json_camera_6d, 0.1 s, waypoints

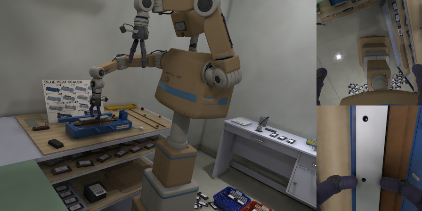R -419 85 1448, -16 95 29, 68 31 -66, 29, tips 0 -24 131, 0 22 130. L -93 -185 942, -14 96 25, -47 -29 84, 126, tips 0 75 146, 0 -74 147. Base. Camera 600, 15 -96 -25
{"right": {"position": [-0.419, 0.085, 1.448], "rotation": [0.717, -0.092, 0.691, 0.679, 0.313, -0.664], "gripper": 0.029, "thumb": [0.000, -0.024, 0.131], "index": [0.000, 0.022, 0.130]}, "left": {"position": [-0.093, -0.185, 0.942], "rotation": [-0.873, -0.003, -0.488, -0.466, -0.292, 0.835], "gripper": 0.126, "thumb": [0.000, 0.075, 0.146], "index": [0.000, -0.074, 0.147]}, "base": [0.000, 0.000, 0.000]}

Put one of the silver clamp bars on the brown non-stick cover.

{"right": {"position": [-0.420, 0.093, 1.450], "rotation": [0.717, -0.096, 0.690, 0.686, 0.274, -0.674], "gripper": 0.014, "thumb": [0.000, -0.012, 0.124], "index": [0.000, 0.003, 0.120]}, "left": {"position": [-0.092, -0.186, 0.943], "rotation": [-0.872, -0.004, -0.489, -0.466, -0.293, 0.835], "gripper": 0.126, "thumb": [0.000, 0.075, 0.146], "index": [0.000, -0.074, 0.147]}, "base": [0.000, 0.000, 0.000]}
